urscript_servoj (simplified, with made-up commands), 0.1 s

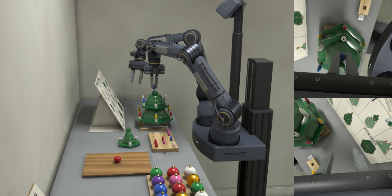R joints -35 20 -60 82 23 78 -88, 485 -291 1063, 20 35 -91, 87 -50 0, 42. L joints -39 44 23 65 -26 92 -25, 391 -132 1065, 0 1 -100, -100 -6 0, 12. Torso joints 452. Base. Camera 605 1850 1524, -8 -96 -26, -100 9 0
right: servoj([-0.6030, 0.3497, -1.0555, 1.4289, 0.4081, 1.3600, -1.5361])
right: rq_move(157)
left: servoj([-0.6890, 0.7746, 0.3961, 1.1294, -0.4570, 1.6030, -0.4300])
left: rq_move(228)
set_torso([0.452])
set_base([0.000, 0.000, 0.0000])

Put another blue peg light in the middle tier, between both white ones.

right: servoj([-0.6032, 0.3497, -1.0553, 1.4287, 0.4084, 1.3608, -1.5358])
left: servoj([-0.6985, 0.8278, 0.3986, 1.1381, -0.4718, 1.5420, -0.4456])
left: rq_move(238)
